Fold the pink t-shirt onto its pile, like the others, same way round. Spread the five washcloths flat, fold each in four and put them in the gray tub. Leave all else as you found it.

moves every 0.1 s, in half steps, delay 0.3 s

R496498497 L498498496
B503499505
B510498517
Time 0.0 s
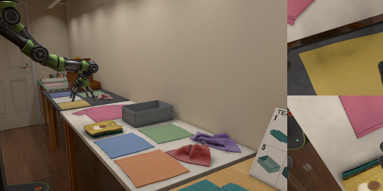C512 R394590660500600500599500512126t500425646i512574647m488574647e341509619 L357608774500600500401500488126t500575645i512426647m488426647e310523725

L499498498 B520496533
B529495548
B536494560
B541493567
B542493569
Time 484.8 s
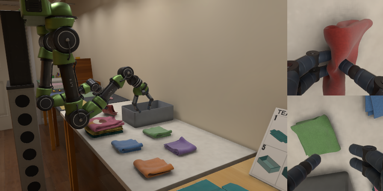C512 R498589583512599506405514472042t500470645i512529647m488529647e414586538 L426613699515596525549471582005t500512642i512488645m488490644e341584621

R509494504 L530436509501506497500
R509494504500496500500 L529438507
R509492504 L530438509501504497500
R510492501 L530438509502506499500
R510494501499498498500 L530438509
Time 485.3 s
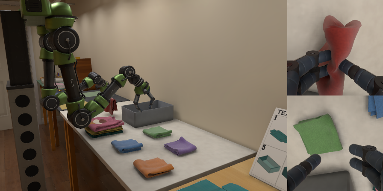C512 R500588584512599506406513470042t500470645i512529647m488529647e416585539 L433600701517595525552470580005t500512642i512488645m488490644e349586627

R508494502499496498500 L532438505499506498500
R508492502 L545446494501508497500
R506492503 L557454483500510496500
R506492503 L567460473502512495500
R506492503 L572460470502512495500
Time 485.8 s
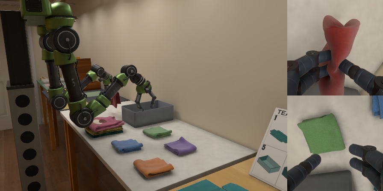C512 R503587585513599506406514468042t500470645i512529647m488529647e419585541 L440587702519595525555469578005t500512642i512488645m488490644e360586634

R506492503 L572462470502512495500
R506492503 L572462470499512494500
R508490502 L571464468499512494500
R508490502 L571462468499512494500
R506490503 L571462468502512495500
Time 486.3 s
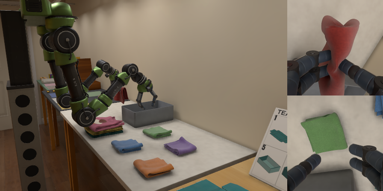C512 R504585586513599506406514467042t500470645i512529647m488529647e421585542 L456579696524594524560467573005t500512642i512488645m488491644e371585639

R506492503 L572462470502512495500
R506492503 L572462470502514495500
R506492503 L572464470501514493500
R507492505 L572474470502512495500
R509490504 L572486470505510497500
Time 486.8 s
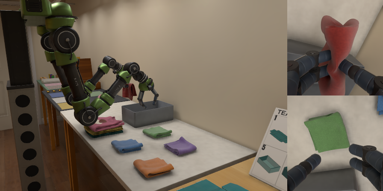C512 R506584587513599506406514467042t500470645i512529647m488529647e424584544 L472571690529593522565464567005t500512642i512488645m488491644e383582642

R509490504 L571496471506510499500
R509490504 L572500470508510498500
R509490504 L572500470508510498500
R509490504 L572500470507510496500
R509490504 L571500471507510496500
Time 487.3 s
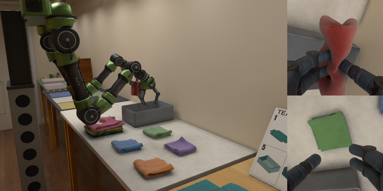C512 R509582588513599506406514467042t500470645i512529647m488529647e426583545 L488568684532592522569461561005t500512642i512488645m488491644e393578642

R509490504 L571502471508510498500
R510490506 L572500470508510498500
R510490506 L571500471508510498500
R508490507 L571500471508510498500
R507490505 L571500471508510498500
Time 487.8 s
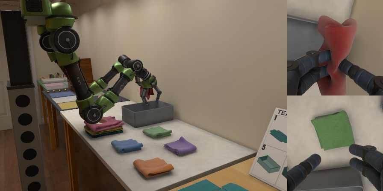C512 R511580589513599506406514467042t500470645i512529647m488529647e429582547 L504569678535590525573457554005t500512642i512488645m488491644e401574641

R507490505 L572500470508510498500
R509490504 L567498473507508496500m500518492
L546500480505506497500
L522500490
Lt500475486
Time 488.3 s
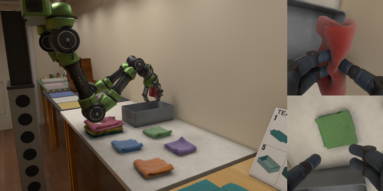C512 R513578590513599506406514467042t500470645i512529647m488529647e432581548 L520569672537589527576454547005t500512642i512488645m488491644e410569639

hold
hold
hold
hold
hold
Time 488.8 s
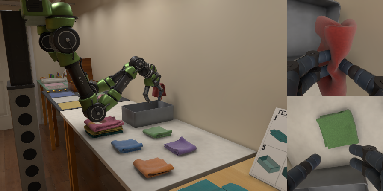C512 R514578590513599506406514467042t500470645i512529647m488529647e433581549 L523569670538588528576453545005t500512642i512488645m488491644e412568638

R496498502
hold
hold
hold
hold
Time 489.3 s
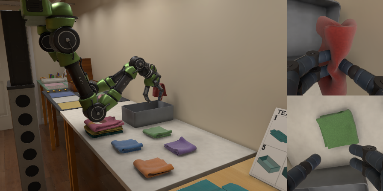C512 R514578591513599506406514467042t500470645i512529647m488529647e433581549 L523570670538588528576453545005t500512642i512488645m488491644e412568638

hold
hold
hold
hold
hold
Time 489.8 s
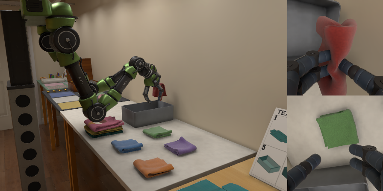C512 R514578591513599506406514467042t500470645i512529647m488529647e433581549 L523570670538588528576453545005t500512642i512488645m488491644e412568638

L497500499
L500514500502502499500
L500532500
L500544500503502496500
L500548500503502496500
L500548500
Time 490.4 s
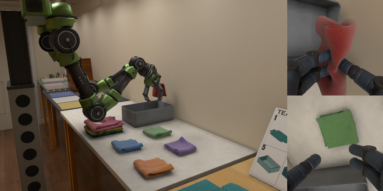C512 R514578591513599506406514467042t500470645i512529647m488529647e433581549 L523571670538588528576453545005t500512642i512488645m488491644e411568638

L502550499504502498500
L502548499503502496500
L503550501503502496500
L507546505503502494500
L514544508505502493500
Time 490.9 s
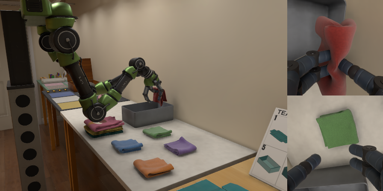C512 R514578591513599506406514467042t500470645i512529647m488529647e433581549 L524581671540587529576451543005t500512642i512488645m488491644e407571638

L519542510506502490500
L519544510506500490500
L520542512505500488500
L520542512505500488500i500521490
L520542512505502488500
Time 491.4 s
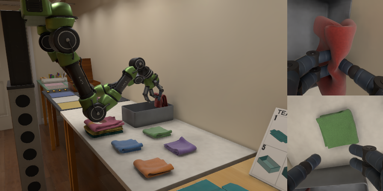C512 R514578591513599506406514467042t500470645i512529647m488529647e433581549 L527592672544584531574446541005t500512642i512488645m488491644e405572638

L519542510506500490500
L510538506505500493500i500521490
L503534501
L495530498
L492528498
